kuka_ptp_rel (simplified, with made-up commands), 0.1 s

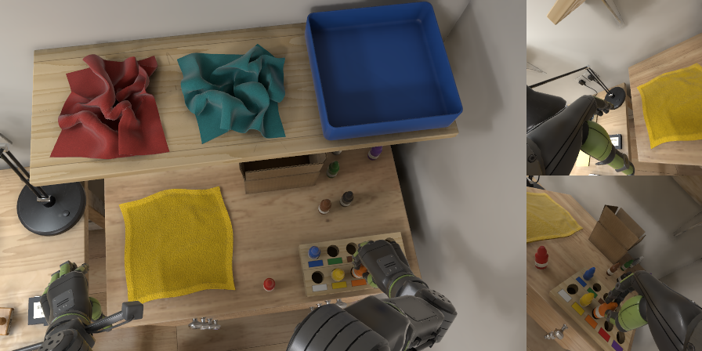R joints 142 27 111 114 -85 -56 -132, 279 -569 106, 3 1 -100, 98 -18 3, 8, tips 15 32 124, 25 54 126, 6 57 125, -10 43 56, -22 42 51. L joints 99 3 -88 92 -118 91 -92, 483 -94 178, 0 0 -100, -100 0 0, 96, tips 15 12 123, 21 -106 124, 4 -106 125, -13 -107 122, -28 -104 102. Torso joints 402. Base. Camera 283 -323 1044, 27 -17 -95, -50 -86 1

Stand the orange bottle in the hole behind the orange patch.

R: PTP_REL {A1 -0.17, A2 0.24, A3 0.20, A4 -0.07, A5 0.24, A6 0.07, A7 -0.26}
R: GRIP(0.0)
